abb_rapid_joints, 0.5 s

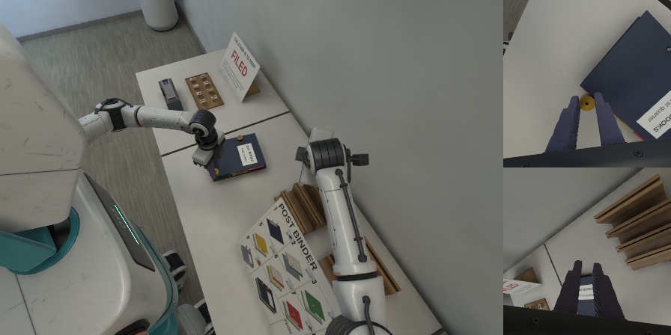R joints 89 33 -80 90 79 -68 -68, 606 -69 282, 42 35 -84, -69 -48 -54, 18. L joints 51 40 -61 106 -116 98 -9, 427 183 83, -1 -2 -100, 91 42 -2, 24. Torso joints 389. Base. Camera 233 -268 887, 33 40 -86, 76 -65 -1
T_ROB_R: MoveAbsJ [88.7,33.4,-80.0,90.3,79.2,-68.0,-67.6], vmax, fine, tool0;
T_ROB_R: g_MoveTo 17.6;
T_ROB_L: MoveAbsJ [51.0,39.7,-61.1,105.8,-116.4,98.4,-8.8], vmax, fine, tool0;
T_ROB_L: g_MoveTo 23.8;
Set_torso [389.0];
Set_base [0.0,0.0,0.0];

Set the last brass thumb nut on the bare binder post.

T_ROB_L: MoveAbsJ [54.9,41.1,-56.4,90.4,-115.3,97.6,-4.8], vmax, fine, tool0;
T_ROB_L: g_MoveTo 0.0;
